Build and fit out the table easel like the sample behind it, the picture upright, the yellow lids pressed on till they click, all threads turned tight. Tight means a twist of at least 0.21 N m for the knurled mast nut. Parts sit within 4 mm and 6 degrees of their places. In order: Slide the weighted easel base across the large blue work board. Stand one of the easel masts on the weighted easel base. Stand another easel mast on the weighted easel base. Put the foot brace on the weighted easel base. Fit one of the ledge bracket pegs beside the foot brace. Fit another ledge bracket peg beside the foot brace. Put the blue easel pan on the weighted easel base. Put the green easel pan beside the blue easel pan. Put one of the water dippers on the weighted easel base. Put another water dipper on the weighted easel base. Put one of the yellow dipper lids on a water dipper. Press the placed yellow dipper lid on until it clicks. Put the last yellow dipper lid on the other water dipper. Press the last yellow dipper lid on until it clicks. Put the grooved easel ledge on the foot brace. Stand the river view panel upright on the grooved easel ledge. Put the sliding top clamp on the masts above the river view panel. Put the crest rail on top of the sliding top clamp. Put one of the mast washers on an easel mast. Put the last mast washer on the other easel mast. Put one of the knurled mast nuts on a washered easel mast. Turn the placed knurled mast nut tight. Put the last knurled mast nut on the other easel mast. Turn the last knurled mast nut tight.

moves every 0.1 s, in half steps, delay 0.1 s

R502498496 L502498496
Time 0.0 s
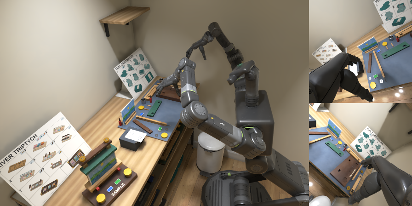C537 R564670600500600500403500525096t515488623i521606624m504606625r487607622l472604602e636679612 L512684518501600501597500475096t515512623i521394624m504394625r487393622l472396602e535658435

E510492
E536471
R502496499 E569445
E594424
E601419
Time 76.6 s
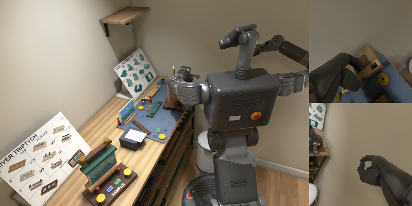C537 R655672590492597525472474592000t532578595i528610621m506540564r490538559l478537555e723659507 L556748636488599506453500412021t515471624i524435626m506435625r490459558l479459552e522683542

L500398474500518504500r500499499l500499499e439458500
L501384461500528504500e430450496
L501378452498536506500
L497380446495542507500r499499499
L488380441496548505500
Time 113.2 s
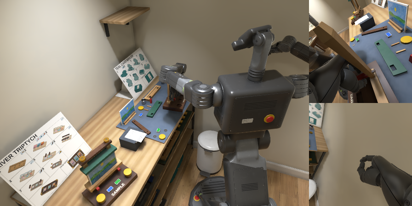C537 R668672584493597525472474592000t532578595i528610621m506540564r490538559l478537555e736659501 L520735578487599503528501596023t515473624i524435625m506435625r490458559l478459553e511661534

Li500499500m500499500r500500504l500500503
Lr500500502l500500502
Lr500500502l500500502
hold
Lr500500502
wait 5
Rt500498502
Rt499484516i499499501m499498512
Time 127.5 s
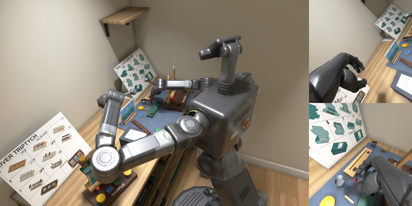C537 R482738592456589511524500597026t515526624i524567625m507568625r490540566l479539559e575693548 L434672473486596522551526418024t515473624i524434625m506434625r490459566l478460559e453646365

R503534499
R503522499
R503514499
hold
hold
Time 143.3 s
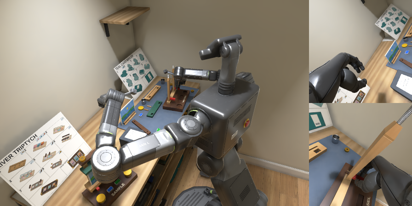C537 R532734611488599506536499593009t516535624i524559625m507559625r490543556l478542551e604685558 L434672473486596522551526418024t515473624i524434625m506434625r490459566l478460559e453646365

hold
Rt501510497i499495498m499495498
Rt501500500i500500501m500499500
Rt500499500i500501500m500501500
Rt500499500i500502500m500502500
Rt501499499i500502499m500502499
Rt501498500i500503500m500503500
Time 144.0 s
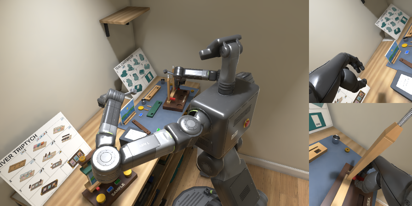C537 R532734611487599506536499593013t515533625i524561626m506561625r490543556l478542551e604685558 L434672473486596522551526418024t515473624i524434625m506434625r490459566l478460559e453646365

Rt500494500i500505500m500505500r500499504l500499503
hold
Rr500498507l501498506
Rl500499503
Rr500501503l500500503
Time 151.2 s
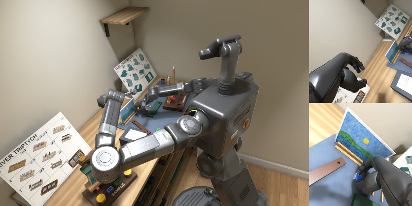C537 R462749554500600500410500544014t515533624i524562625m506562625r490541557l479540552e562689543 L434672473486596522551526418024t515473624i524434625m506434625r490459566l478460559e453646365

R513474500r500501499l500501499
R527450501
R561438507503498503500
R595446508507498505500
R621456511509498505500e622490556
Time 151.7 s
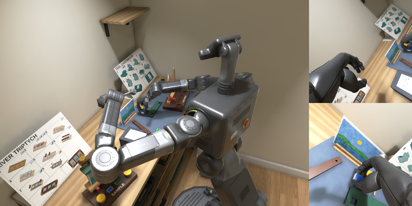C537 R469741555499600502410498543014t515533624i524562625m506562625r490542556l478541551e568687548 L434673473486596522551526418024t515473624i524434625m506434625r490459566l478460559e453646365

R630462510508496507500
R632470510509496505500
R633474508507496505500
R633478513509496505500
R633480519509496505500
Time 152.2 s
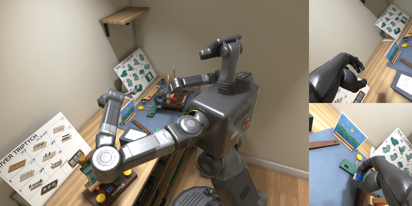C537 R500732557493599510409489540014t515533624i524562625m506562625r490542556l478541551e601685558 L434672473486596522551526418024t515473624i524434625m506434625r490459566l478460559e453646365

R631482531511496506500e642456495
R624484546512496508500e639446485
R601494567516496510500e614452478
R578504587518496510500e584460479
R549518591516496508500
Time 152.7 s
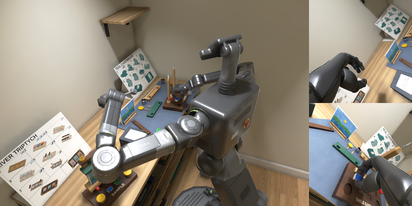C537 R529729569485597521409478535014t515533624i524562625m506562625r490542556l478541551e634674556 L435672473486596522551526418024t515473624i524434625m506434625r490459566l478460559e453646365

R530532585513496507500
R514542558509498505500
R506544530
R501530509
hold
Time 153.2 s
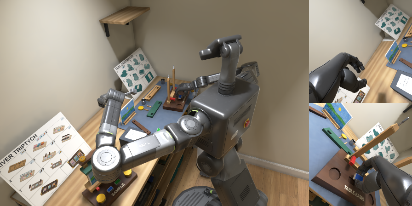C537 R535738584480594528409471531014t515533624i524562625m506562625r490542556l478541551e641674553 L434672473486596522551526418024t515473624i524434625m506434625r490459566l478460559e453646365

R500498500
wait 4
R498498499
hold
hold
hold
R500508500
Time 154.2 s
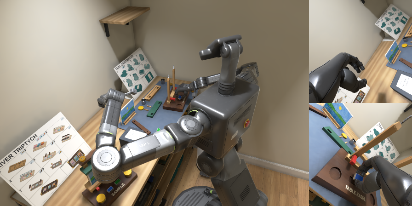C537 R535738584480594529409471531014t515533624i524562625m506562625r490542556l478541551e640675553 L434672473486596522551526418024t515473624i524434625m506434625r490459566l478460559e453646365

R500516500
R501518498499498502500
R501514498t500515495r500501500
R501508496
R503504492
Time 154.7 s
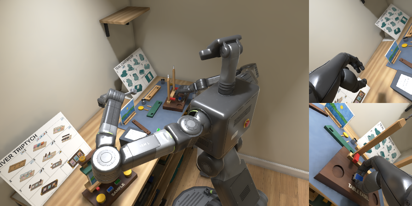C537 R535742584479594528409471531014t515533624i524562625m506563625r490543556l478541551e640676553 L434672473486596522551526418024t515473624i524434625m506434625r490459566l478460559e453646365

R506500489
R505500491499500497500
R501500496488500492500
R499502504478500484500
R495502507471502479500
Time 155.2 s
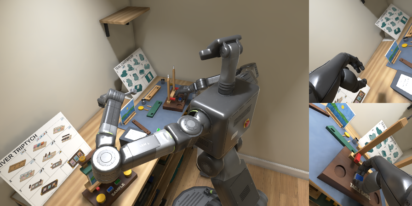C537 R535742583482595524409475532014t514534624i524562625m506563625r490543556l478541551e639676553 L434672473486596522551526418024t515473624i524434625m506434625r490459566l478460559e453646365

R495502507473502476500
R496502505478500478500
R494500504484500480500
R497498501490500486500
R500498500
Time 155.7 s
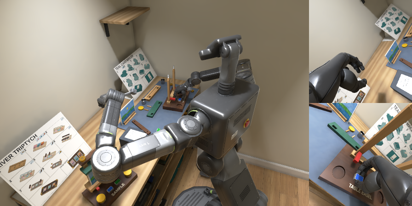C537 R534743584500600505407498536014t514533624i524562625m506563625r490543556l478541551e631671558 L434672473486596522551526418024t515473624i524434625m506434625r490459566l478460559e453646365

hold
hold
Rt502511497i499493498m500494498
Rt501504499i500498499m500498499
Rt500499500i500501500m500501500
Ri500501500
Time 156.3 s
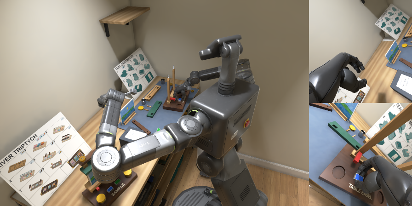C537 R534743584501600504406500535015t515533624i524562625m506563625r490543556l478541551e629671558 L434672473486596522551526418024t515473624i524434625m506434625r490459566l478460559e453646365

Rt499498500i500502500m500502500
Rt500498500i500502500m500502500
Rt500495500i500505500m500505500r500499501l500499501
Rt500495500i500505500m500503500r500500503
Ri500505500m500502500r500499504l501498505
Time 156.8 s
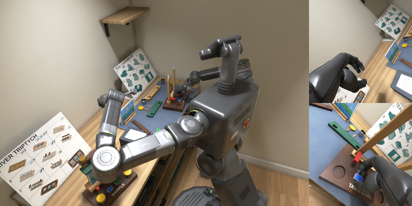C537 R534743584502600504406500535022t514529624i524566625m506567625r490543556l478541551e629671558 L434672473486596522551526418024t515473624i524434625m506434625r490459566l478460559e453646365

Rt501498500i500502500r500499503
Rr500497504
Ri500499500r500498504l500500502
Rt500499500r500498503l500500502
Rr500500502
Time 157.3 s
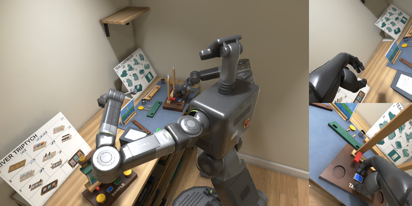C537 R534743584501600504406500535028t515526624i524570625m506569625r490540563l479539556e629671558 L434672473486596522551526418024t515473624i524434625m506434625r490459566l478460559e453646365

Rr500500502l500500502
hold
R501482498t500499500i500501500m500501500l500500502
R500456494
R502428475
R508414446e527464497
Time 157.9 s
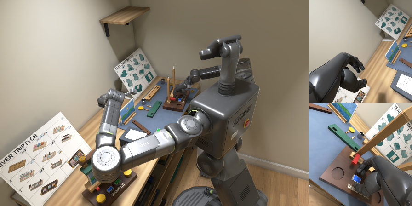C537 R534738583501600504406500535030t515524624i524570625m506569625r490540566l478539560e630670558 L434672473486596522551526418024t515473624i524434625m506434625r490459566l478460559e453646365

R501422413
R483446392498500499500
R461474382
R443496385497500501500
R429512388497500501500
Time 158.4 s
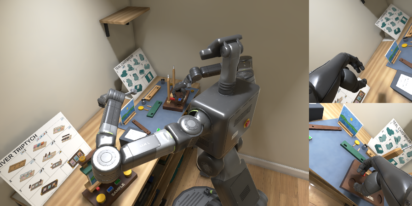C537 R530724560501600504407500536031t515524624i524570625m506570625r490540566l478539560e631666559 L434672473486596522551526418024t515473624i524434625m506434625r490459566l478460559e453646365

R424522395497498501500e401542512
R420526396e390544506
R421530400497498501500e385544496
R421534400
R422536403497498501500
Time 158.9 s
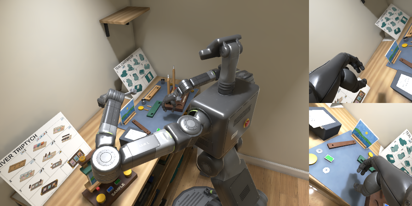C537 R510730534500600502406500535031t515524624i524570625m506570625r490540566l478539560e607676561 L434672473486596522551526418024t515473624i524434625m506434625r490459566l478460559e453646365

R428536409
R436536418497498501500e409540464
R452538439
R471540462
R488532481
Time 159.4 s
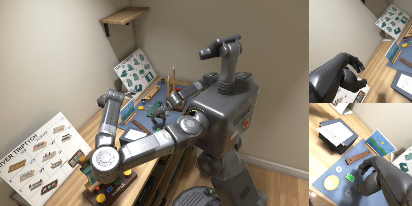C537 R493740514501600500406500533031t515524624i524570625m506570625r490540566l478539560e582688553 L434672473486596522551526418024t515473624i524434625m506434625r490459566l478460559e453646365

R498516493
hold
hold
hold
hold
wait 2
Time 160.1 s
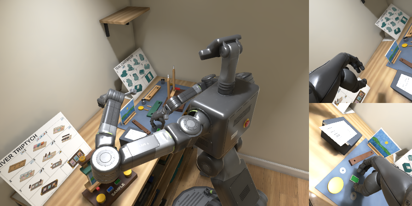C537 R492744512500600500406500533031t515524624i524570625m506570625r490540566l478539560e580691551 L434672473486596522551526418024t515473624i524434625m506434625r490459566l478460559e453646365

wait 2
R503508499
R503520499
R503526497
R503522499
R502516501
R502512501
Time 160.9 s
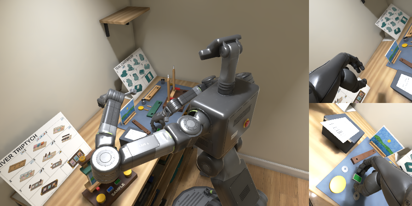C537 R492748512500600500406500533031t515524624i524570625m506570625r490540566l478539560e581693550 L434672473486596522551526418024t515473624i524434625m506434625r490459566l478460559e453646365

hold
hold
hold
Rt500502500i500497500m500497500
Rt500508500i500492500m500491500
Rt500511500i500488500m500488500
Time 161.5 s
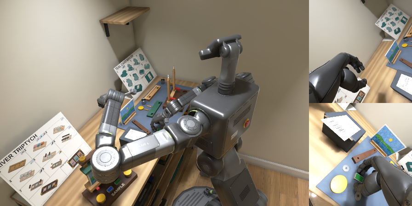C537 R492750512500600500406500533030t515524624i524569625m506569625r490540566l478539560e581694549 L434672473486596522551526418024t515473624i524434625m506434625r490459566l478460559e453646365

Rt500501500i500499500m500499500
Rt501506498i499497498m500498498r500501499l501500499
Rt501513496i499495498m500495497r500500497l501500497
Rt502516495i499492498m500492497
Rt501514496r500500497l501500497
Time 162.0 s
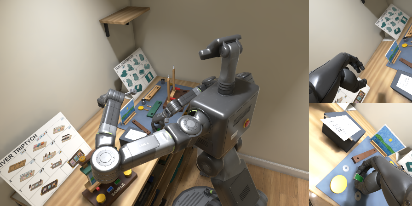C537 R492750512500600500406500533015t515532624i524562625m506562625r490540564l479539558e581694549 L434672473486596522551526418024t515473624i524434625m506434625r490459566l478460559e453646365

Rt501514496i499492498m499492497r500500497l501500498
Rr500500497l500500498
Rr500500497l500500498
Rt501515495r500500497l500500498
R505486504
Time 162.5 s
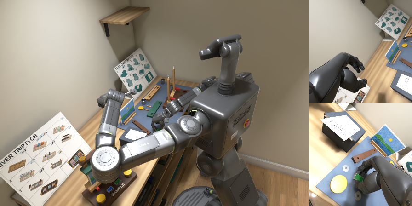C537 R492750512500600500406500533014t515532624i524561625m506561625r491540560l479539555e581694549 L434672473486596522551526418024t515473624i524434625m506434625r490459566l478460559e453646365

R512462508m500493497r499501498l500501498e505478515
R531450528503500503500e528466529
R556454551507500505500
R580470575509500505500r500502499l500501499
R588480586508498507500
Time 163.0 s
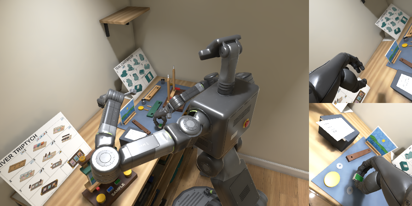C537 R498742517499600503406498533014t515532624i524561625m506561625r490540557l479540552e587689554 L434673473486596522551526418024t515473624i524434625m506434625r490459566l478460559e453646365

R592490589510498508500
R589494591510500508500e624458514
R586496594510500508500
R580494598510500508500
R574492604511498506500
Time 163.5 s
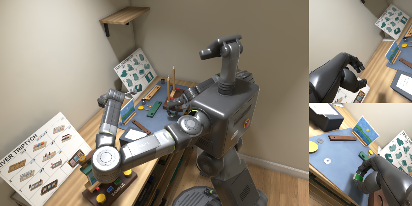C537 R519739540492599511406489532014t515532624i524561625m506561625r490542556l478541551e617679559 L434672473486596522551526418024t515473624i524434625m506434625r490459566l478460559e453646365

R563488609511498506500
R551486613513500507500
R541482618513500507500
R530480619511500506500e532464494
R522480620510500508500e515470499
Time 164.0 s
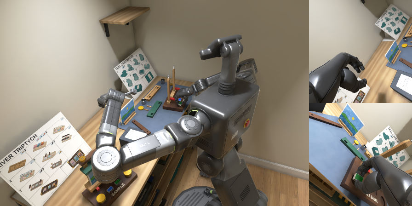C537 R534737568486597521407480530014t515532624i524561625m506561625r490542556l478541551e638669555 L434672473486596522551526418024t515473624i524434625m506434625r490459566l478460559e453646365

R518486612510500508500
R515494601509500505500
R511510576508500503500
R506526544
R503530520
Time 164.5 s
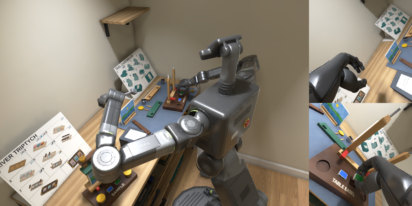C537 R539735594482594528408474528014t515532624i524561625m506561625r490542556l478541551e639664556 L434672473486596522551526418024t515473624i524434625m506434625r490459566l478460559e453646365

hold
hold
R499498497
hold
hold
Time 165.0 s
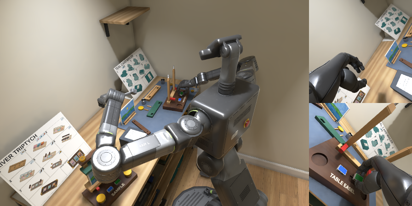C537 R539739597482594528408473528014t515532624i524561625m506561625r490542556l478541551e638666556 L434672473486596522551526418024t515473624i524434625m506434625r490459566l478460559e453646365

hold
hold
R498498499i498492497r500501499l500501499
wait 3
R501506498499502502500
R501512496499502504500
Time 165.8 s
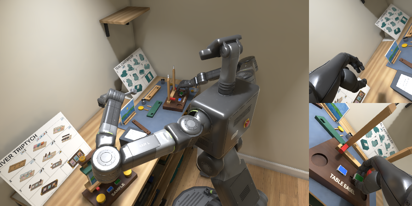C537 R539739597482594529408473528014t515532624i523561625m506561625r490543555l478542550e637666556 L434672473486596522551526418024t515473624i524434625m506434625r490459566l478460559e453646365

R503516497
R503512499499500502500
R503508497
R503504492
R505500491
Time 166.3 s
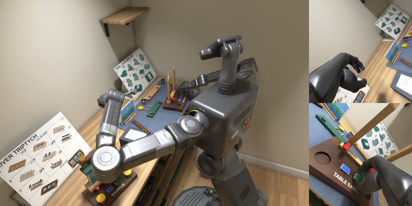C537 R539742596480594528408472529014t514532624i523561625m506561625r490543555l478542550e638669556 L434672473486596522551526418024t515473624i524434625m506434625r490459566l478460559e453646365

R505500491498500499500
R501502496487500493500
R497504501477500486500
R494504504473500480500t503513496
R495502507474500476500
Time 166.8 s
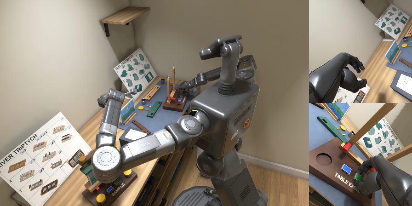C537 R539742596485597519407480531014t514533623i523562625m506562625r490543555l478542550e635665557 L434672473486596522551526418024t515473624i524434625m506434625r490459566l478460559e453646365

R496502505479500476500e446458521
R494502504483500477500
R497500501488502485500
R500498500
hold
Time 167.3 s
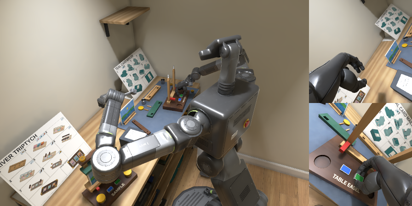C537 R538743597502600504406500534014t515532624i523562625m506562625r490543555l478542550e624657562 L434672473486596522551526418024t515473624i524434625m506434625r490459566l478460559e453646365

hold
Rt501508498i500495499m500496499
R501498498t500501500i500499500m500499500
Rt500499500i500501500m500501500
R501498498t500499500i500502500m500502500
Rt500498500i500503500m500502500
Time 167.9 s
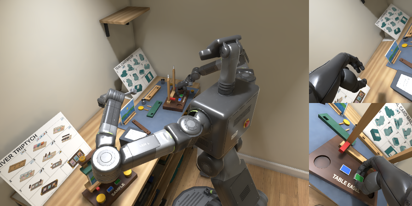C537 R538743597502600504406500534016t514531624i523562625m506563625r490543555l478542550e624657562 L434672473486596522551526418024t515473624i524434625m506434625r490459566l478460559e453646365

Rt500498500i500503500m500503500
Rt500496500i500505500m500503500
Rt500497500
Ri499504500
hold
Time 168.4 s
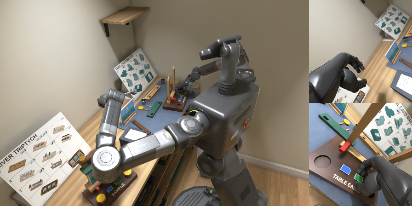C537 R538743596502600504406500534025t514527624i523567625m506567625r490543555l478542550e624657562 L434672473486596522551526418024t515473624i524434625m506434625r490459566l478460559e453646365

Ri499500500
Ri500499500
hold
Ri501499500m500501500r500500501
Rt501499500i501500500m500502500r500499502l500499501
Rr500498506l500499504
Rr500499504l501498507
Rt500499500r500499506
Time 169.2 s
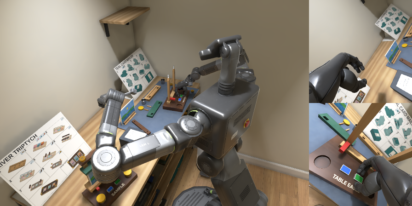C537 R538743596502600504406500534027t515526624i523568625m506569625r490542558l478541552e624657562 L434672473486596522551526418024t515473624i524434625m506434625r490459566l478460559e453646365

R503498499i500501500r500499505l500500502
Rr500499505l500500502
Rr500500502
Rr500500501
hold
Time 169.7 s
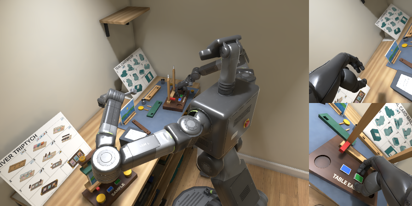C537 R539743596502600504406500534029t515525624i523569625m506569625r490540566l478540559e624657562 L434672473486596522551526418024t515473624i524434625m506434625r490459566l478460559e453646365

R501494498t500497501i500503501m500503500l500499501
R502474501t500491501i500508501m500509500
R503450503500506500500t500491500i500509500m500509500
R512428513500520500500l501500500
R520418522498536499500
R525420532498548499500
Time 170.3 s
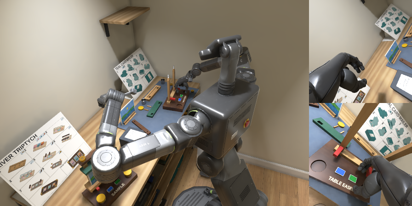C537 R540733598502600503409500542047t514516624i523578625m506578625r490540566l479539559e627654561 L434672473486596522551526418024t515473624i524434625m506434625r490459566l478460559e453646365

R524428534498554499500e517472493
R518432538497554501500e505476498
R510426539499554502500e491472501
R498418542500554500500e479476505
R489412543500554500500e463468508
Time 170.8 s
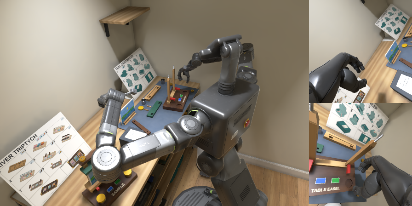C537 R544714607502600501437501578048t515516624i523579625m506578625r490540566l479539559e631647560 L434672473486596522551526418024t515473624i524434625m506434625r490459566l478460559e453646365

R482404547499554502500
R477402547499556502500
R473398548500554500500
R469398546502552501500
R471406541502546501500
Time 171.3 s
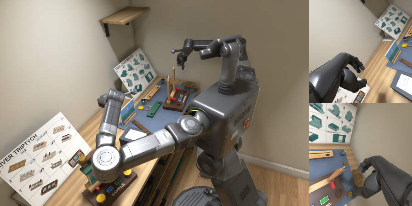C537 R539690620501600499479501598048t515516624i523579625m506578625r490540566l479539559e618639562 L434672473486596522551526418024t515473624i524434625m506434625r490459566l478460559e453646365

R473416535502540501500e421462496
R479434529502532501500e431466493
R484448522502524501500
R493468513500514500500
hold
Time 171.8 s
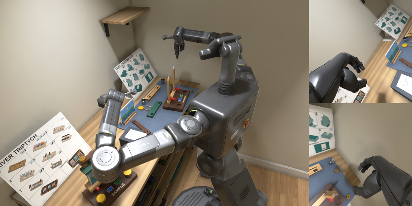C537 R533673627500600500509500600048t515516624i523579625m506578625r490540566l479539559e600630561 L434672473486596522551526418024t515473624i524434625m506434625r490459566l478460559e453646365

hold
hold
hold
hold
B499502508
B498506523
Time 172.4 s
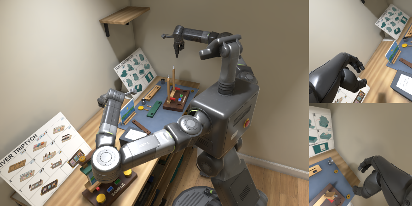C537 R533673628500600500510500600048t515516624i523579625m506578625r490540566l479539559e598630561 L434672473486596522551526418024t515473624i524434625m506434625r490459566l478460559e453646365

B497511541
B496515554
B495518564
B494519567
B494518566
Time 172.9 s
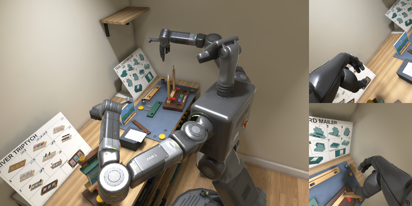C537 R502673615500600499494501600048t515516624i523579625m506578625r490540566l479539559e577630559 L428672447483596520563526427024t515473624i524434625m506434625r490459566l478460559e463646342

B495516559
B496513547
B498508531
B499503515
hold
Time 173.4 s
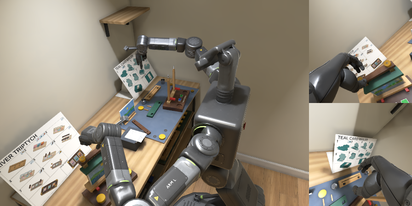C537 R466672591500600500475500597048t515516624i523579625m506578625r490540566l479539559e550630552 L426672412479596517576527441024t515473624i524434625m506434625r490459566l478460559e481646317

hold
hold
hold
hold
E494499
